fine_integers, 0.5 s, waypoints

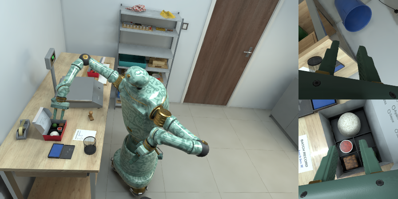R 589 -290 112, 42 40 -82, 72 -69 3, 37. L 432 358 233, 51 -21 -83, 85 22 47, 31. Base. Camera 906 809 1157, -60 -53 -60, -74 66 15
58893,-28983,11244,-25805,-11133,-8430,3681,43216,35801,23286,16564,19685,2432,3117,0,0,0

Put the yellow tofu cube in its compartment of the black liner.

52742,-42867,15919,-32499,-8987,-6690,3981,43199,35800,23299,16564,19684,2434,3117,1,7,3
